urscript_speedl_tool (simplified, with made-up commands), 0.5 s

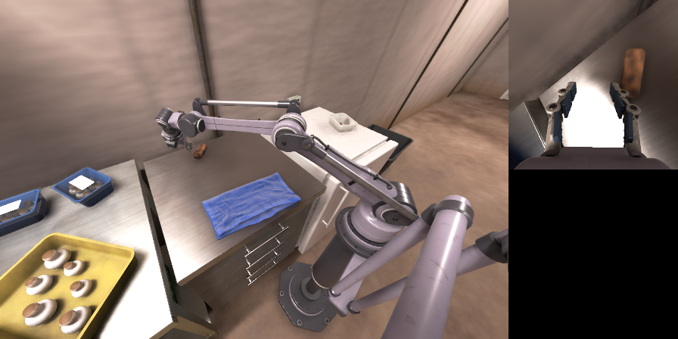R -326 446 617, -22 83 51, 96 27 -3, 60. Camera 521, 0 69 73, 100 0 0

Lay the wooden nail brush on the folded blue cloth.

speedl(in_tool([0.037, 0.053, -0.034, -0.14, -0.10, 0.02]), a=5)
rq_move(111)
